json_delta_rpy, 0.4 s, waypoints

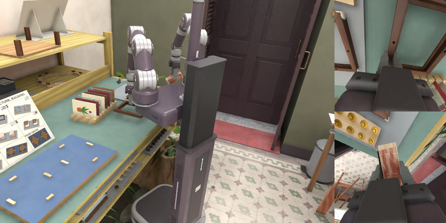R 373 -369 166, 1 -1 -100, 86 -50 1, 49. L 400 1 58, -1 2 -100, -39 92 2, 15. Base. Camera -789 947 786, 60 -65 -46, -71 -70 6

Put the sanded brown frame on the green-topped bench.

{"right": {"position": {"x": 0.3, "y": 0.3, "z": 0.3}, "grip": 0.44}, "left": {"position": {"x": -2.9, "y": -4.9, "z": -22.1}, "rotation": {"roll": -0.2, "pitch": 0.2, "yaw": -4.0}, "grip": 0.00}}
